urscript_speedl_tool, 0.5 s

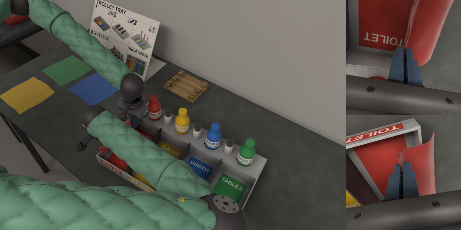R -232 847 594, 4 98 18, -84 -7 54, 3. L -155 848 710, -7 100 3, -84 -7 54, 2. Base. Camera 922, 0 75 67, 100 0 0

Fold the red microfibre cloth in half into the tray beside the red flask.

speedl(in_tool([0.005, -0.053, 0.025, -0.12, -0.01, 0.02]), a=5) # right
rq_move(245) # right
speedl(in_tool([0.000, -0.052, 0.024, -0.09, 0.01, 0.00]), a=5) # left
rq_move(245) # left
set_base([0.000, 0.000, 0.000])
